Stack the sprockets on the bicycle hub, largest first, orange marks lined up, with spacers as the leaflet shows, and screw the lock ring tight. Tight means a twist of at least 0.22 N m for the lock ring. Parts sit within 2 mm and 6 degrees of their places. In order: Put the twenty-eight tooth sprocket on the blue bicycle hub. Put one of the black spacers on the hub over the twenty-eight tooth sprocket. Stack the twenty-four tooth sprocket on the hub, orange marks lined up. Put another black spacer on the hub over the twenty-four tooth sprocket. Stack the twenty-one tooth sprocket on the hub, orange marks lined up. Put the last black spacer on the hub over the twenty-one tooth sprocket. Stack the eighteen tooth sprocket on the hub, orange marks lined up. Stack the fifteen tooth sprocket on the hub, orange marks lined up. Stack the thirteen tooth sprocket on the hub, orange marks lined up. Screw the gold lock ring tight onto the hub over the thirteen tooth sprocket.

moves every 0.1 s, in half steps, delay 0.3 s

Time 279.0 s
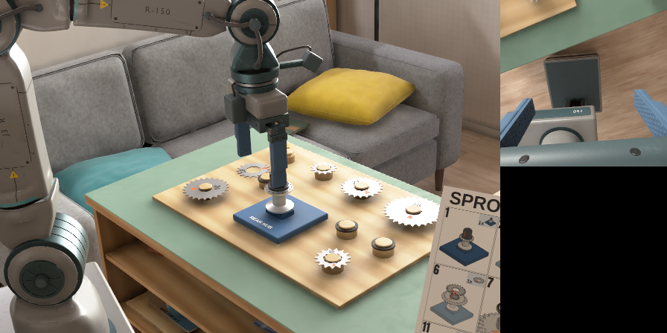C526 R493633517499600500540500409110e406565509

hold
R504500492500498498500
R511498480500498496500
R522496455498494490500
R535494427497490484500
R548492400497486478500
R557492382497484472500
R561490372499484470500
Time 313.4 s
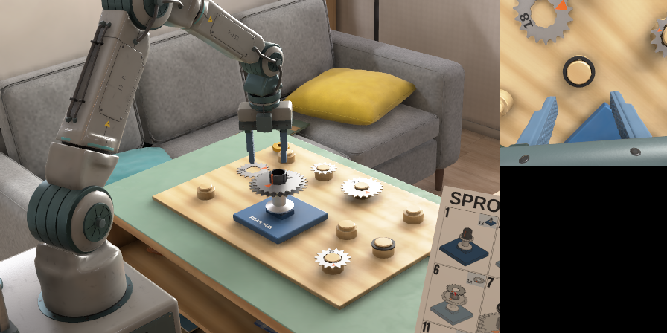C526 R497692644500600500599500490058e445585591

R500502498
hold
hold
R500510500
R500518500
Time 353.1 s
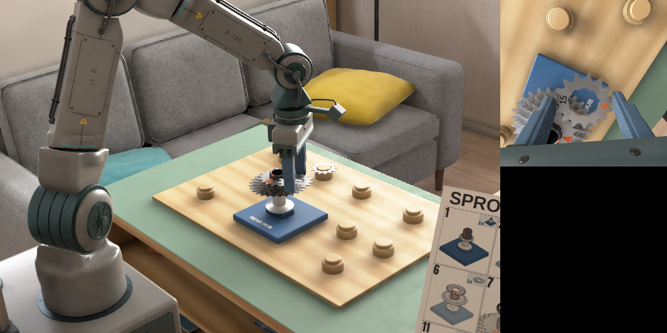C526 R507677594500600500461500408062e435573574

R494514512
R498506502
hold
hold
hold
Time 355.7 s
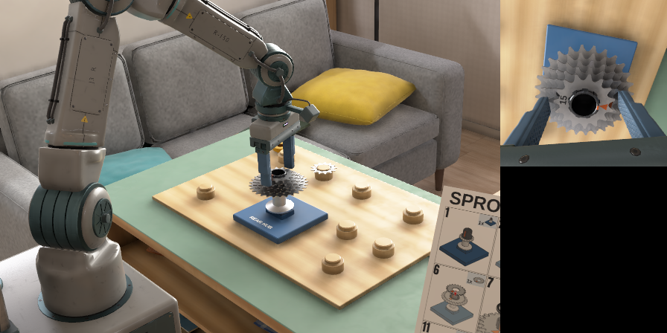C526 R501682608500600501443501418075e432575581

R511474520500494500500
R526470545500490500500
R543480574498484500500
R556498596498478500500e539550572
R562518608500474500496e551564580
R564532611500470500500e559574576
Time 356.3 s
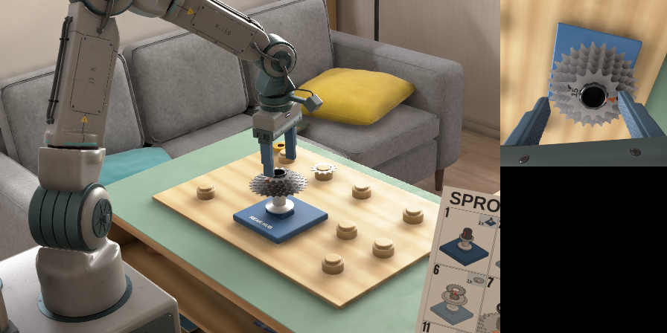C526 R503678612500600501446501416075e433576582

R562544604500470500500e565580569
R560556602500472500500e566588565
R553564590502476500500e562586554
R543568572502480500500
R528560545502486498500
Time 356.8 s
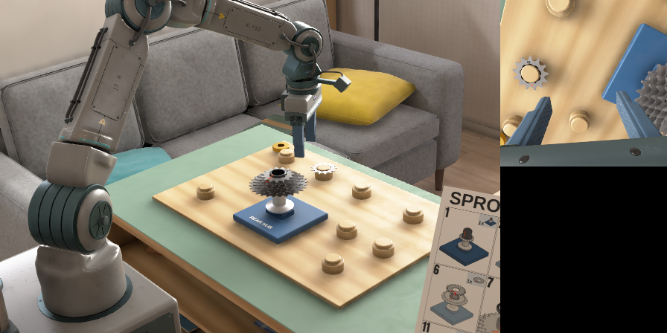C526 R518682637500600499466499406071e445592600

R515544523502492498500
R506526510502496498500
R502510502500498500500
hold
hold
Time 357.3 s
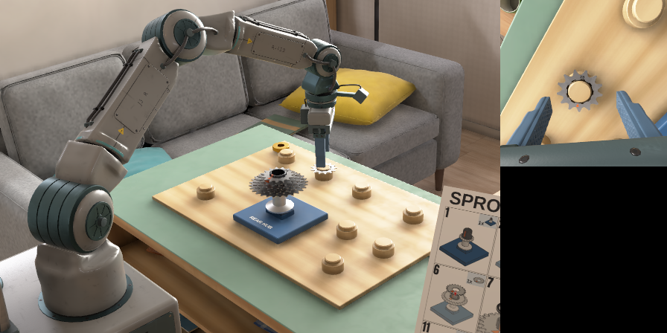C526 R527697653500600500481499402071e457609610

R500510500
R500520502
R500526502
R500522502502500500491
R500514500
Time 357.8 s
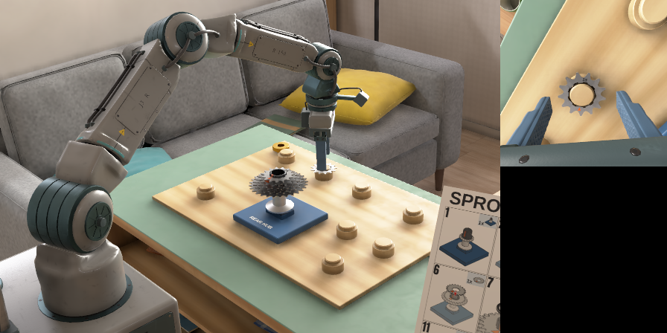C526 R528698653500600500481500402071e457610610

R500508500500500500460
R500502500500500500460
R500502500500500500490
R500502500500500500490
R500500498500500500490
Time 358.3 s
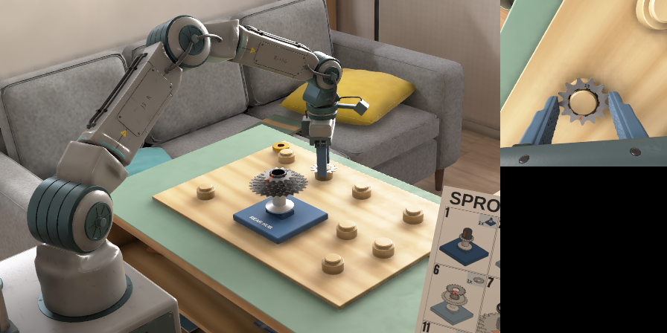C526 R528703654500600500482500402054e458612611

R500490498500498500500
R496476492500494500500
R485458473500482498500
R470444449500468498500
R457434426498450500500
R449430412498438500500
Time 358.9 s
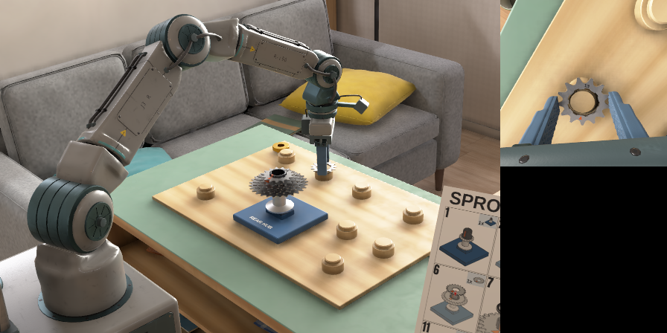C526 R528701653500600500483500401054e458611610

R446432406498428500500
R444434402498424500500
R444440400498422500500
R442448400498426502500
R444464404498436502500
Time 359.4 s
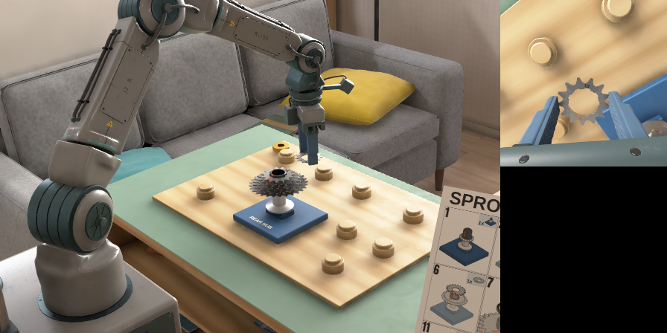C526 R517686635501600500526500404054e448589595

R449482412498448500500
R466504441498464500500
R483518469500480500500
R496518492500492502500
hold
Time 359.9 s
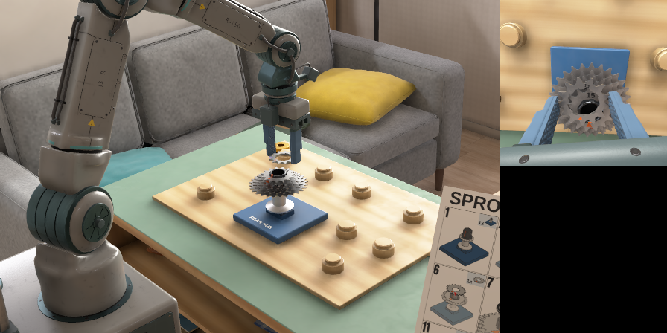C526 R503675611500600500576500435054e437573572

R500500500
hold
hold
R500502500
R500504498
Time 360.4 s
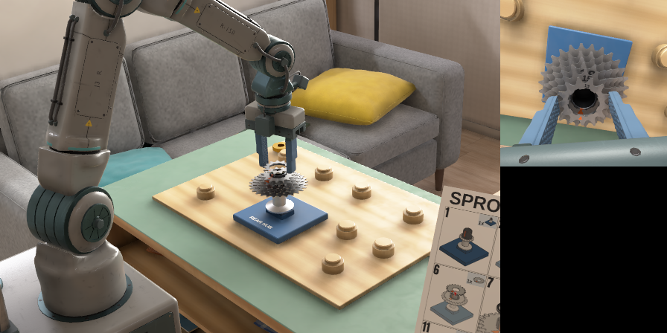C526 R501678607500600500581500442054e437572570

R500506498498502502500
R500506498
R500506500
hold
R500504500
R500504500
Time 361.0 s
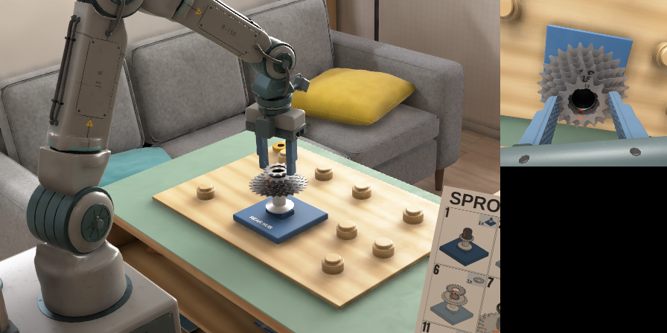C526 R501679607499600499581501441054e438573571

R500506500
R500506500
hold
hold
hold
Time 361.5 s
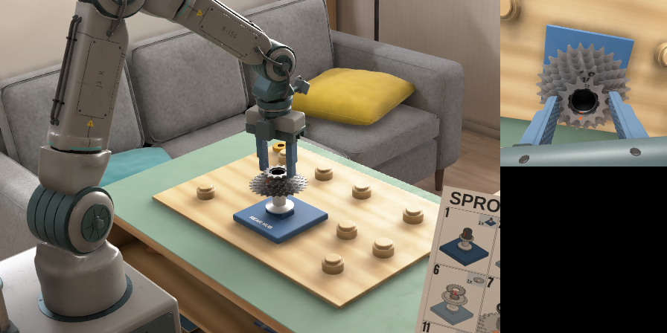C526 R501680607499600499581501441054e438573571

R500500500500500500513
hold
hold
hold
R500498500
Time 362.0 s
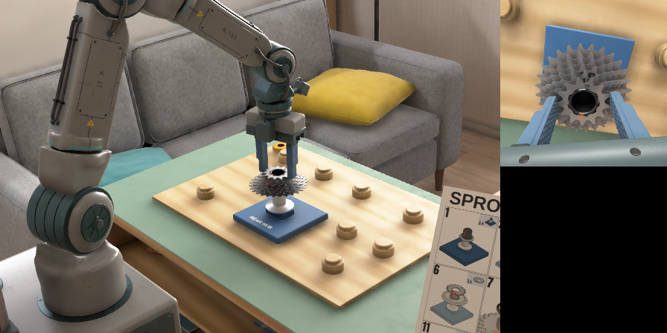C526 R501681607499600499581501441067e438573571

R500490504500496500500
R501480514500494500500
R502480542502486500500
R503486572500480500500e505516536
R506500602500468500500
R505512620500460500495
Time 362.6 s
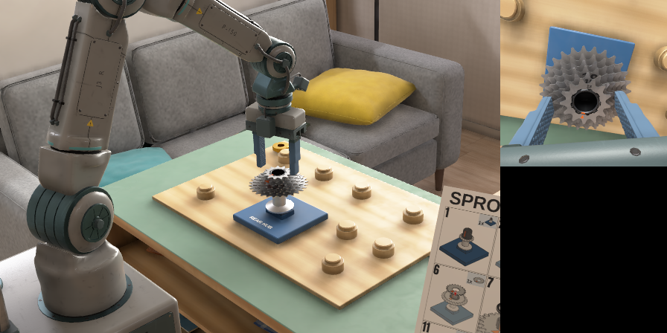C526 R501678609499600500582501443067e438573571

R507524626500454500500
R507530626502452498492
R507534624502450498500
R505534622502450500496
R507538622502450500500
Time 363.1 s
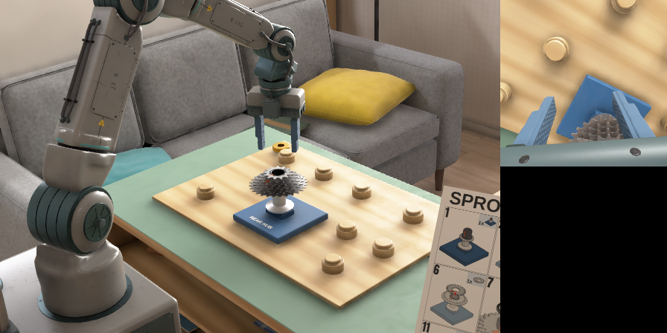C526 R503680636499600499596501472059e442580584

R507540624502450498500
R507540622502452498500
R507540620502456500500
R508538606502464500500
R507534590502474500500
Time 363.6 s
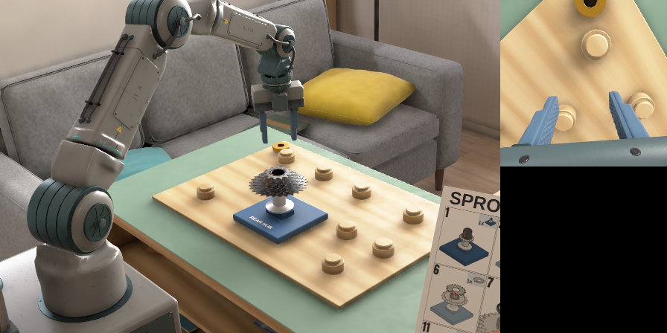C526 R504690667500600500599500516055e452597602

R504522562502482498500
R502514540502490498500
R503504518
R502502506
R502500500500500500500
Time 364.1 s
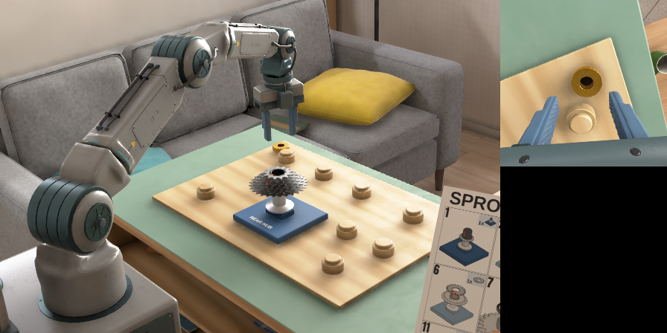C526 R505698690500600500592500540055e458622617

hold
hold
hold
R498514500
R498530502
R498540504
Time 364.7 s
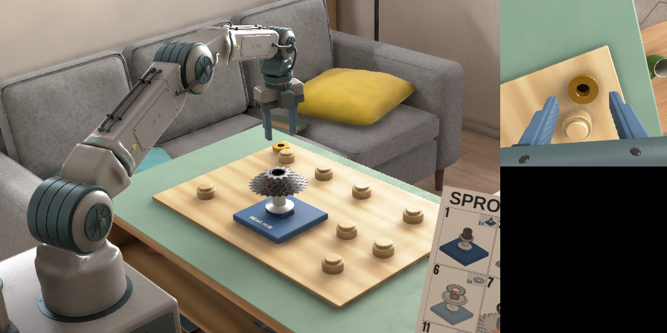C526 R506698691500600500591500541055e459626618

R500536502500500500492
R500522500
R500510498500500500460
R500502500500500500460
R500500500500500500490
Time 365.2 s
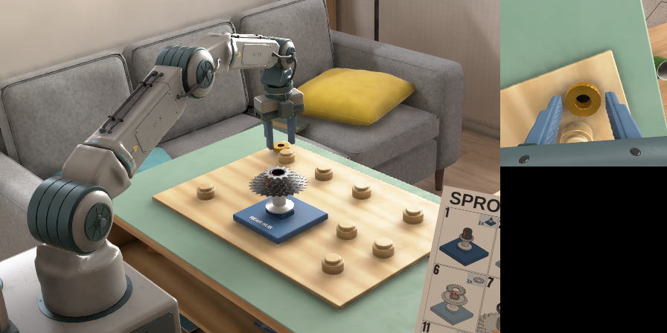C526 R505705692500600500591500541047e459628619

R500500500500500500490
R500498500500500500490
R500490500
R500474496500498500500
R499454476500492500500
R496438450500486500500
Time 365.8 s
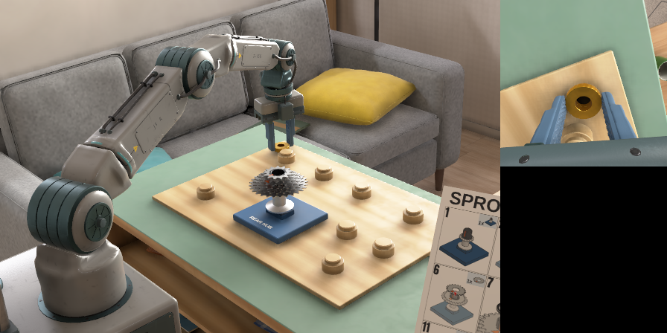C526 R505706692500600500591500541039e459628619

R495430418500478500500
R494430394500472500500e477376427
R495438378500468500500
R493444372498464500500
R491452368498460500500
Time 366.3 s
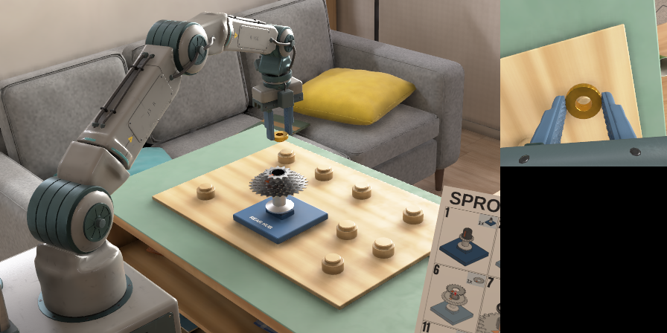C526 R505693680500600500586500551039e457613612

R493456368498460500500
R493460366498460500500
R493464366498462500500
R493470364498464500500
R493474364498466500500
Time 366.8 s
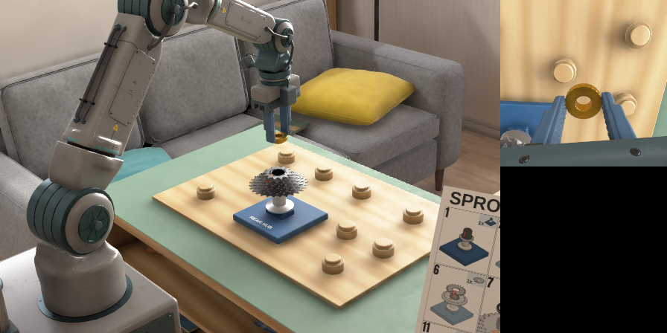C526 R503680648500600501565499576039e451587589

R495484376500470500500
R494494394500478500500
R497508428498486500500
R498514460498492500500
R501512486
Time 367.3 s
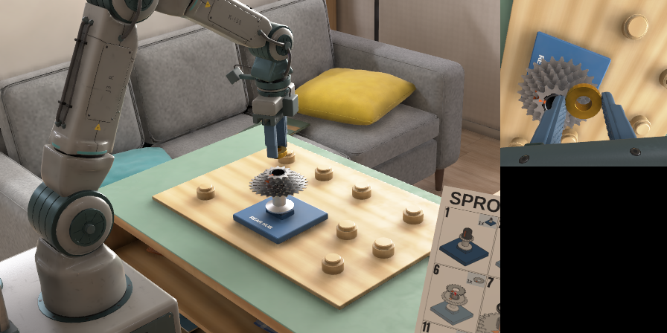C526 R501674615500600501540499592039e443573567

R500506496
hold
hold
hold
hold
